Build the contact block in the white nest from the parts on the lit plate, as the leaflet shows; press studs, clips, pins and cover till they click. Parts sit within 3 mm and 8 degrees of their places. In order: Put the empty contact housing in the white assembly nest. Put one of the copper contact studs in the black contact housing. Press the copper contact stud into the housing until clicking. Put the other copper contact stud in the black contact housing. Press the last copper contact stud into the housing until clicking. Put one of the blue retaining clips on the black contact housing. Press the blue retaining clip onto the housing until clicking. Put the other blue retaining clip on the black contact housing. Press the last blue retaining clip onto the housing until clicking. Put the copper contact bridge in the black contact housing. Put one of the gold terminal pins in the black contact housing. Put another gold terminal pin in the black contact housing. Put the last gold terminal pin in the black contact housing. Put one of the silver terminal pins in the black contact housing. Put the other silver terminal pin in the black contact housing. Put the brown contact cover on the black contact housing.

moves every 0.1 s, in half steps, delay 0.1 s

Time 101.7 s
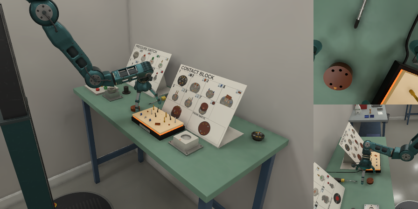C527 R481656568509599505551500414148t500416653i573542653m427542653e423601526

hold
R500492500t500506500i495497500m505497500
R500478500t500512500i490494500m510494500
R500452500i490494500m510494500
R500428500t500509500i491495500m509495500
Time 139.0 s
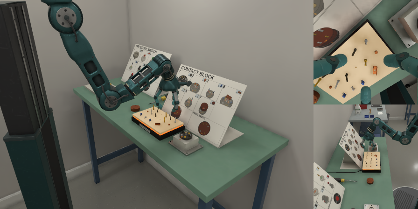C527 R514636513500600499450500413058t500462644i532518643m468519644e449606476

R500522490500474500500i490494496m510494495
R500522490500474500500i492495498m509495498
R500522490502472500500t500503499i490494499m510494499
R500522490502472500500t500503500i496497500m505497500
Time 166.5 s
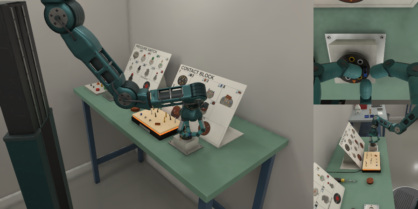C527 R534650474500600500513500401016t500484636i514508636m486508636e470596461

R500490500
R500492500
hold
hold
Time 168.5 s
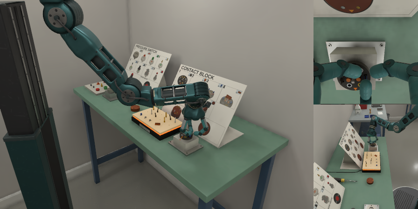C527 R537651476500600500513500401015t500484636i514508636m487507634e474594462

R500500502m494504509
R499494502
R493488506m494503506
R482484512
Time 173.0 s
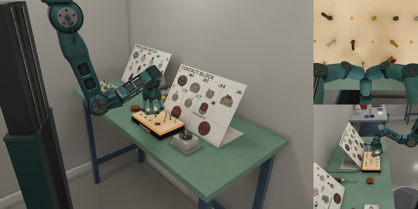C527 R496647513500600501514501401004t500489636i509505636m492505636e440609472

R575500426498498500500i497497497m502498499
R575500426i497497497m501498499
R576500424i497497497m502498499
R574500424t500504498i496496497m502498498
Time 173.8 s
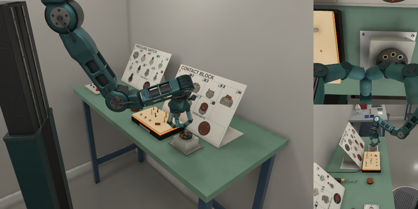C527 R525647484500600501516501401004t500489636i509505636m492505636e463601465

R518504481i497497497
R508504492i497497497
R503502497i497497497
Ri497497497
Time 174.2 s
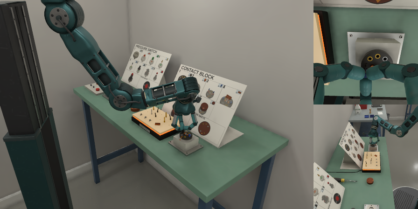C527 R528648482500600501516500401004t500489636i509505636m492505636e465600464

Ri497497497
Ri497497497m501499499
R500502500i497497497m501499499
R500508500i497497497m501499499
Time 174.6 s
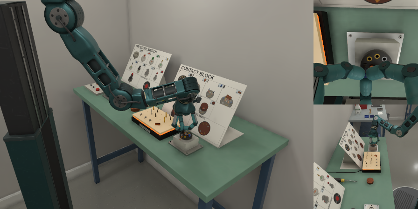C527 R528648481500600500516500401004t500489636i509505636m492505636e465600464

R500514500i497497497m501498499
R500514500i497497498
R500510500i498497498
Ri498497498
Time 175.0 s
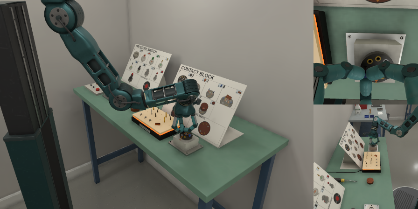C527 R528650481500600500516500401004t500489636i509505636m492505636e465600464

Ri497497498m501499500
Ri497497498m501499500
Ri497496497m501499499
Rt500502499i499498499m500499500
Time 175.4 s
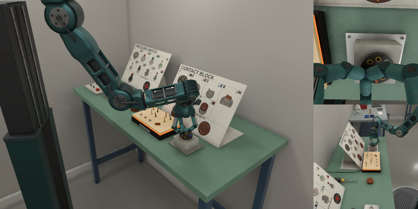C527 R528651481500600500516500401004t500489636i509505636m492505636e465600464

Rt500499500i500500499
Ri501501500m499501500
Rt500498500i502501500m498501500
Rt500498500i502501500m497502500
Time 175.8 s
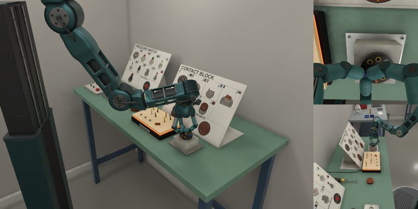C527 R528651481500600500516500401006t500488637i510506636m491505636e465600464

Rt500497500i503501500m497502500
Rt500496500i504502500m496502500
R500500502
hold
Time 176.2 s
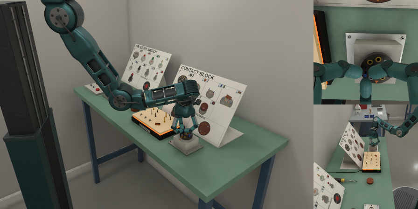C527 R528651482500600500516500401015t500484637i513508636m487508636e465600464

R500500500
R500498500
R500494500
R500490500
R500490500
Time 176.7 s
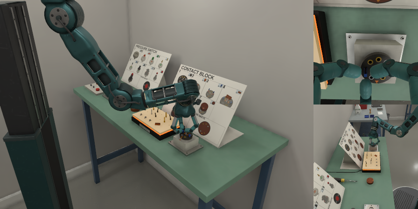C527 R528650482500600500516500401016t500483637i514508636m486508636e465600465

R500492500
hold
hold
hold
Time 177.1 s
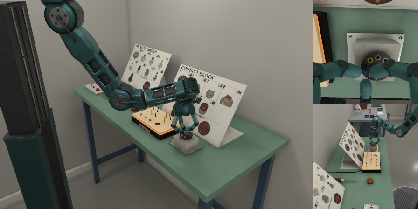C527 R528649482500600500516500401016t500483637i514508636m486508636e465600465

R505500505
R513500511
R516504515
R513510511
R508514506
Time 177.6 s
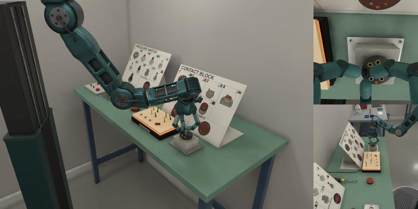C527 R530649484500600500516500401016t500483637i514508636m486508636e467598465

R502514501
R500518500m498501502
R500518500
Rm496502505
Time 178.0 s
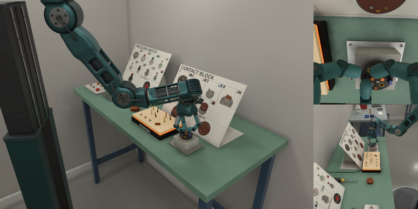C527 R531651484501600500516500401014t500483637i514508636m489507632e468598466

Rm495503507
Rm494503508
Rm494504509
R500514500t500499500i501501500m492504509
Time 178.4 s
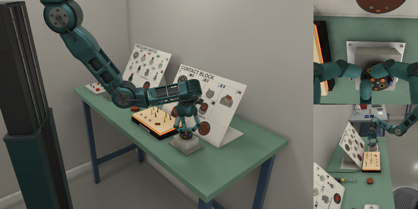C527 R531651484501600500516500401015t500483637i514508636m488507632e468598466

R500512500m492505509
R500506500m491505509
R500500500m490506509
R498496499m490506509
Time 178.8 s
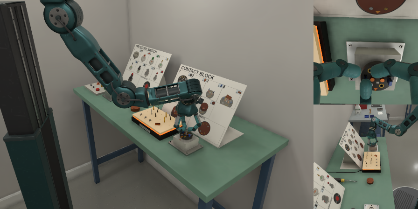C527 R531650484501600500516500401017t500482637i515509636m487507635e468598466

R488496503500498500500m490506507
R476500512500494500500
R456506529500490502500
R436508549500484502500m495503503
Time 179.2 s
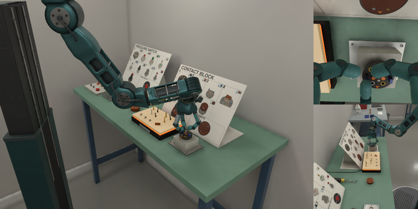C527 R529649486501600500518500402022t500482637i515509636m481511640e465600467

R422506562500480500500m502499498
R418504567500476500500m506497495
R419506565500476500500m507496495
R423508558500480500500
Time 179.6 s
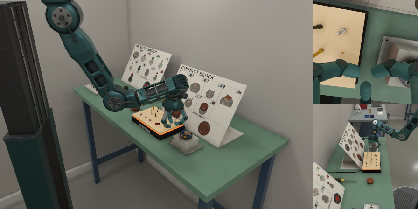C527 R512651499501600500533500406022t500482637i515509636m481511639e453605471

R442516543500484502500m502499498
R467526526500488502500
R486526512
R495520503
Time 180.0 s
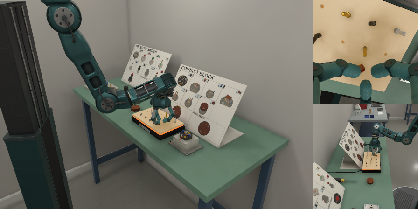C527 R502654507500600499543499410019t500482637i515509636m484509637e447607473

R500512500
hold
hold
hold
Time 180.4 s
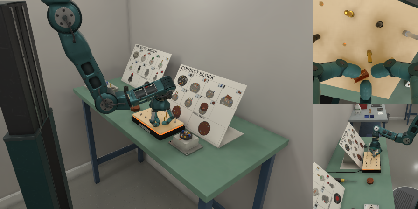C527 R502657507500600500543500410019t500482637i515509636m484509636e447607472

Rt500504500i497498500m503498500
Rt500505500i496498500m504497500
Ri496498500
Rt500504500i496498500m504497500
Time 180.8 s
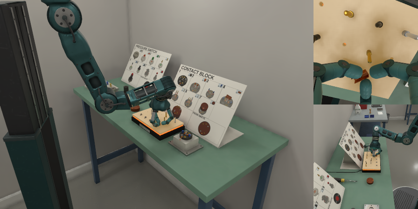C527 R502657507500600500543500410013t500486637i512507636m487508637e447607472

Rt500499499i496498500m500500499
Rt500499499i496498500
Ri496497500
Ri496497500
